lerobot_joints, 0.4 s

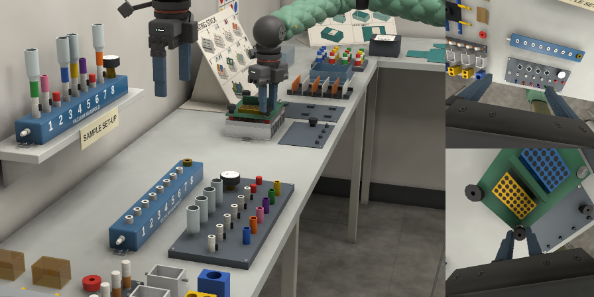R joints 94 42 -98 116 -90 84 -75, 680 -111 94, 0 0 -100, -52 -85 0, 25. L joints -21 121 20 101 118 -81 21, 693 556 328, 0 0 -100, 0 -100 0, 110. Torso joints 640. Base. Camera 195 1803 678, 29 -90 -34, -95 -31 0
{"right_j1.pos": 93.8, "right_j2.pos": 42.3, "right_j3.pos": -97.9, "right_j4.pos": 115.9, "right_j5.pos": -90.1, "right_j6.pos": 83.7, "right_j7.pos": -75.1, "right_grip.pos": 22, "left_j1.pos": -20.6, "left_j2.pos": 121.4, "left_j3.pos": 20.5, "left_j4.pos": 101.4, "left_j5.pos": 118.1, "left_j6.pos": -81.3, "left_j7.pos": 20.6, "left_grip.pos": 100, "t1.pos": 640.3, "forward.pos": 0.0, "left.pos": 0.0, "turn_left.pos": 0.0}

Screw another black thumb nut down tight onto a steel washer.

{"right_j1.pos": 93.5, "right_j2.pos": 42.2, "right_j3.pos": -97.7, "right_j4.pos": 115.9, "right_j5.pos": -90.7, "right_j6.pos": 83.9, "right_j7.pos": -25.7, "right_grip.pos": 14, "left_j1.pos": -20.6, "left_j2.pos": 121.4, "left_j3.pos": 20.5, "left_j4.pos": 101.4, "left_j5.pos": 118.1, "left_j6.pos": -81.3, "left_j7.pos": 20.6, "left_grip.pos": 100, "t1.pos": 640.2, "forward.pos": 0.0, "left.pos": 0.0, "turn_left.pos": 0.0}
